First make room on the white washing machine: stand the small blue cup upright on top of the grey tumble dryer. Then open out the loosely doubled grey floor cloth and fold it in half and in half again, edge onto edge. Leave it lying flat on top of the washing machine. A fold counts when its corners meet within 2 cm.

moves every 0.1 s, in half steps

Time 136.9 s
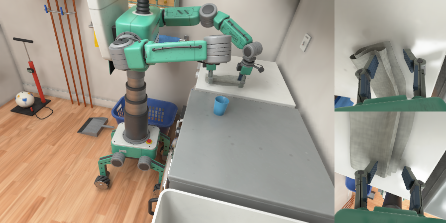C537 R575646528517597516488518402054e550569440 L619646523504598517488518402054e563569575

R497482493486500502503 L497482493486500502500
R498472495484500503500 L496470495484500503500e505498526
R497462499483500501500 L496460500483500501503e505490535
R494452507485500500500e498478529 L492452508485500500500e502482539
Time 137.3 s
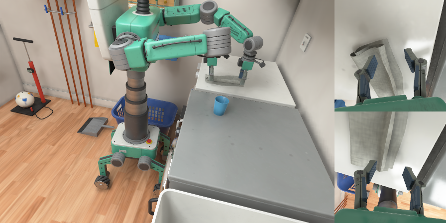C537 R574640527516599504488506401055e549564445 L618640522503600506488506401057e563567582

R491446515487500501523e496478530 L487446515487500501521e501476541
R486444524490500502500e495476533 L478442525490500502500
R483444531494500501532e494474536 L471444534495500502530
R480450535e494480531 L468448536
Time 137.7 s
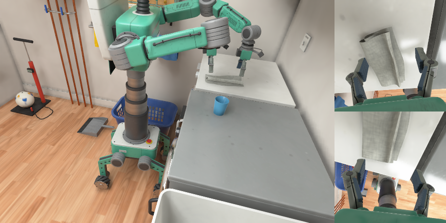C537 R572629533515599498488500401099e548558451 L614629528502600500488500401099e563559593

R481456530 L468454532
R486468522 L476468524
R492478512 L487480515
R495490504 L493490505
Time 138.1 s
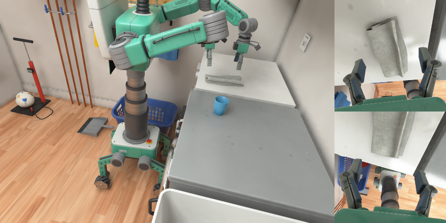C537 R569623537515599498488500401100e547554456 L610623533502600500488500401100e560553600

hold
hold
hold
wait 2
R498496496 L497496497
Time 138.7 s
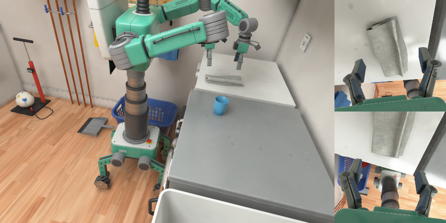C537 R569623537515599498488500401100e547554456 L610623533502600500488500401100e560552600

hold
hold
hold
R499500498 L499502498
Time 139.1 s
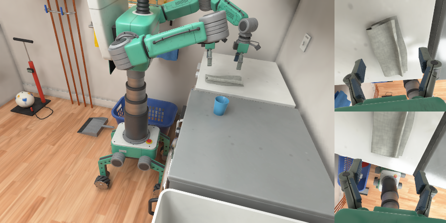C537 R570623537515599498488500401100e547554456 L610623532502600500488500401100e560552600

R503506497500500500476 L503506497500500500476
R506514493 L506512493
R509520491500500500460 L508518492500500500460
R513524490500500500460 L509526491499500498460
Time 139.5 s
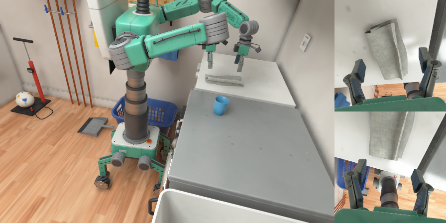C537 R571627536515599498488500401076e547556456 L612627531501600500488500401097e561554599

R517528488500500500460e510530493 L513528490499500498460
R519530487500500500467 L513530490500500500460
R516530486500500500460 L513530490500500500460
R514528487 L511530491500500500460
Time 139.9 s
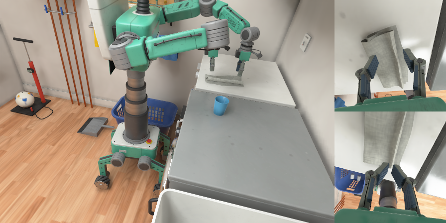C537 R576634533515599498488499401005e549560454 L615634530501600499488500401042e563559595

R511530491501500497491 L509530491500500500460
R509530491 L508530492499500498470e511534484
R506528493 L505528496
R501526493 L499526494
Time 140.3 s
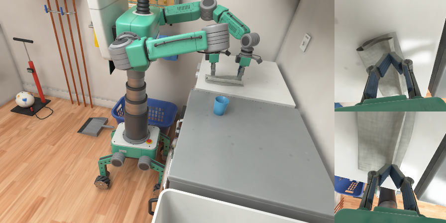C537 R578641532516599498488500401000e550563454 L617641528502600499488499401000e564564593

R499524492e506524493 L497522493
R497518488 L495518489
R495514485 L496514486
R495512485 L496512486
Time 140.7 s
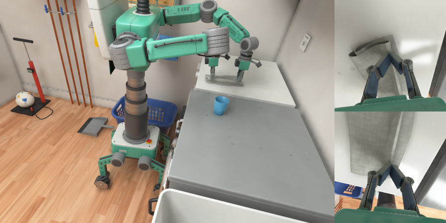C537 R578645530516599498488500401000e550566452 L617645526502600499488499401000e565567591

R496512486 L497512488
R497512488 L496512491
R499510492 L496514495
R498502496 L497504497
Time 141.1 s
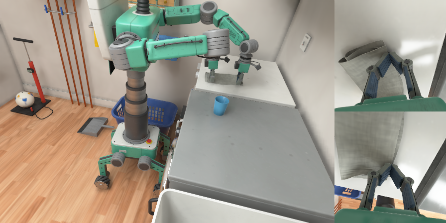C537 R578648528516599498488500401000e551567451 L617648525502600499488499401000e565568589

R497490499 L497490499
R496476500 L497476499
R497464499 L497464499
R493454499e497486493 L494452501e496486502
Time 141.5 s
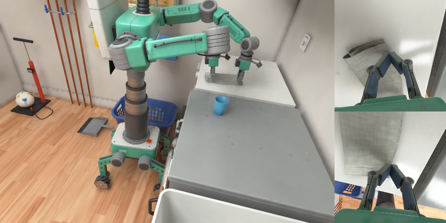C537 R577643528516599498488500401000e550565450 L617643524502600499488499401000e564566589

R489444500500500500540 L487444501502500499540e496482506
R479438503501500502540 L479436503502500499540
R474434505500500500540 L473434503500500500540
R470438507500500500540 L469438503500498500540
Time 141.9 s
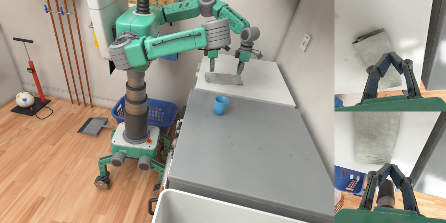C537 R573630529516599498488500401002e548558449 L612630525502600499488500401000e562559592

R472446506498500501540e493480499 L470446502501500502540
R479460503500500500540e496488500 L477460503501500502540
R485476500500500500540e497492499 L486474502500500500540
R491488500500500500540 L491486500500500500540
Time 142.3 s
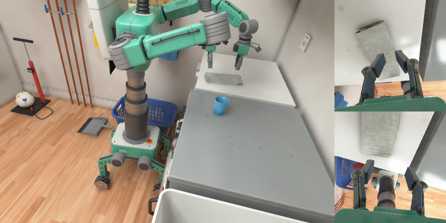C537 R569623529516599498488500401076e546553448 L608623526502600500488500401036e560553595

R496494500500500500536 L497494499500500500540
L499498498500500500540
L497498499500500500540
L497498499500500500520
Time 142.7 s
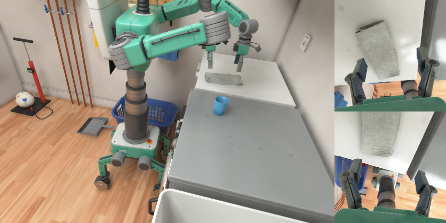C537 R569623529516599498488500401100e546553449 L608623526502600500488500401098e560552595

hold
hold
R499498498
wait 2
R499500498 L500500500
R500506500500500500476 L504506500500500500477
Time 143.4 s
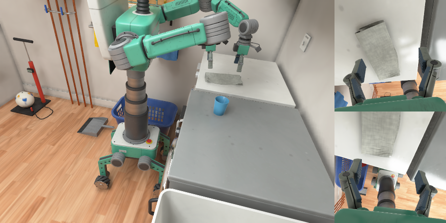C537 R569623529516599498488500401100e546553449 L609623526502600500488500401100e560553595

R502514499 L511514500
R503522501500500500460 L518520501500500500460
R504528500500500500460 L525526502500500500460
R504530500500500500460 L528530503500500500460
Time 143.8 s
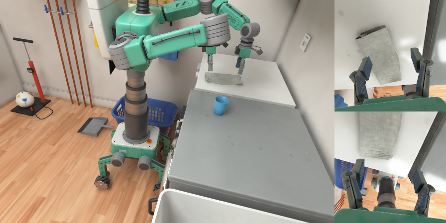C537 R571628530515599498488500401083e547555450 L613628526502600500488500401064e562556593

R505532502500500500460e509528505 L527534501500500500465e512542482
R505532502500500500460e511530504 L527532501500500500460e512544482
R504534500500500500460 L527534501502500499460
R506532499502500499460 L525532502501500497468
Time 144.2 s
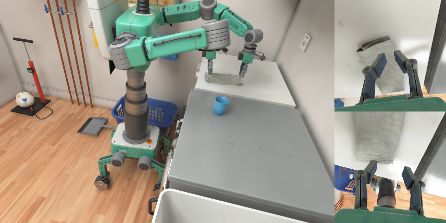C537 R572636530515599498488499401042e549560451 L619636527501600500488500401014e564564590

R502534499502500499460 L515532500499500498500
R500530500500500500480 L511530500
R499528498 L504528500
R497524499e505524502 L499526498
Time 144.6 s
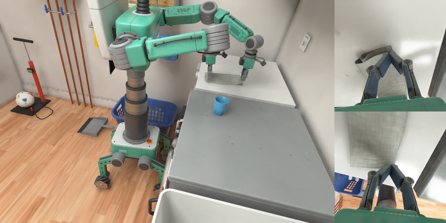C537 R573643530515599498488500401000e550563452 L623643527501600500488500401000e565569587

R497520499 L496520495
R497516497 L496516495
R498512496 L498510495
R497508497 L497508497
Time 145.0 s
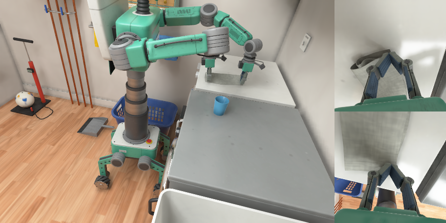C537 R573647530515599498488500401000e550566452 L623647526502600500488500401000e565571586

R497500499 L497500497
R497490499 L497488499
R497474499 L497474499
R497462499501500497510 L496462500500500500510
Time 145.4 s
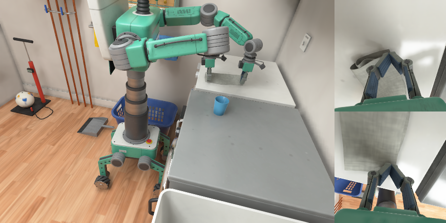C537 R573646530515599498488500401000e550565452 L623646526502600500488500401000e565570586

R493450499499500498507e496482491 L491450495500500500507e497486499
R486444498500500500540 L488442492500500500540e497484499
R479438496501500502540 L479436487500500500540
R472436495500500500540 L471436484500500500540
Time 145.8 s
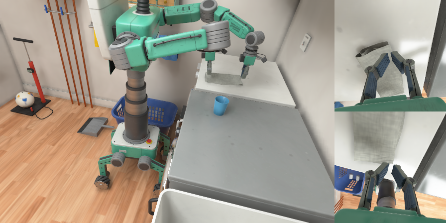C537 R571635530515599498488500401008e548559450 L620635525502600499488500401010e564564587

R467440495500500500540 L470438481500500500540
R468448497500500500540e491478491 L470448482500500500540
R477462497500500500540 L478462486500500500540
R486476498500500500540 L487476490500500500539
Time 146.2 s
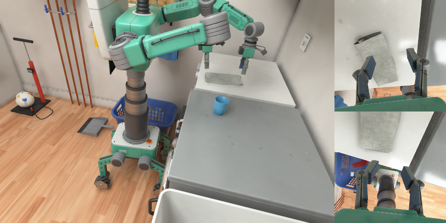C537 R565624529516599498488500401054e546553448 L615624521502600499488500401074e562557587

R493486499500500500540 L491486495
R497494499500500500524
hold
hold
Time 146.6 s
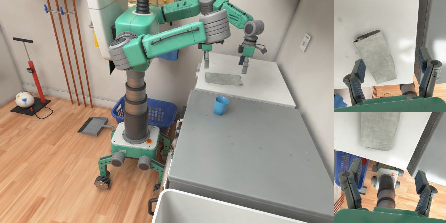C537 R564623529516599498488500401100e546552448 L614623520502600499488500401100e561556587

hold
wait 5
R492492497 L495492502
R486486493500500500505 L489486505500500500505
R478474484 L480474509
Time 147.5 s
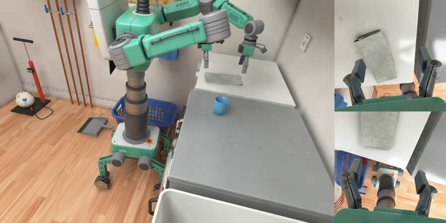C537 R563622528516599498488500401100e545551447 L613622521502600499488499401100e561555588

R468466477500500500511 L473464512500500500511
R461456471e488480468 L466456517e492478527
R458454468500500500515e486482464 L462454519500500500508e491478530
R460456469 L464456518e490476526
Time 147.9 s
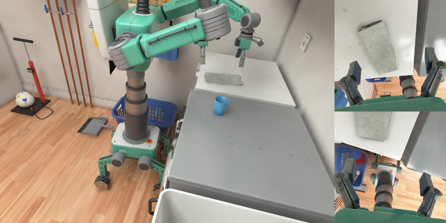C537 R556614522516599499488500401116e542546440 L607614524502600499488499401116e559549595

R465462474 L470462516e491480519
R474472481 L478472510
R484484488 L487482506
R493492494 L493490503
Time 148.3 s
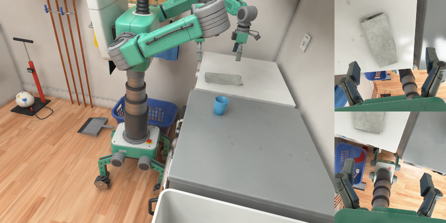C537 R550608518516599499488500401116e539542436 L603608527502600499488499401116e557545599

R497494499
hold
hold
R497498499
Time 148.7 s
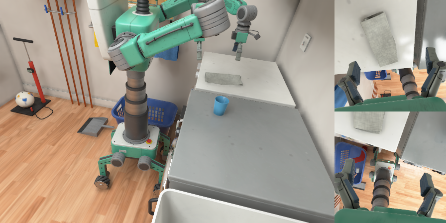C537 R550608518516599498488500401116e539542435 L602608527502600499488499401116e556544599

hold
hold
hold
hold
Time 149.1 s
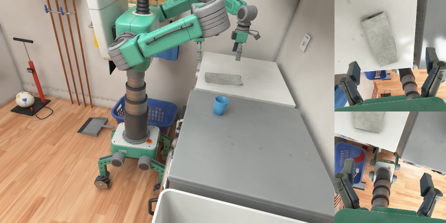C537 R550608518516599498488500401116e539542435 L602608527502600499488499401116e556544599

hold
hold
hold
hold
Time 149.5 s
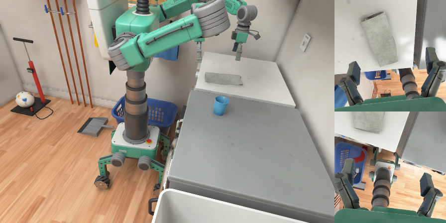C537 R550608518516599498488500401116e539542435 L602608527502600499488499401116e556544599

done
